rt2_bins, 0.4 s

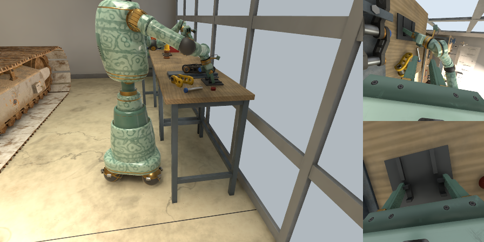R 535 -270 881, 34 -7 -94, -23 -97 -1, 87. L 495 -28 1110, 3 -87 -49, -21 -48 85, 28. Base. Camera -269 -1551 1281, 37 82 -44, 91 -41 2

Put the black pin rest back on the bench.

0 128 128 123 128 128 128 78 128 128 128 128 128 128 191 128 128 128
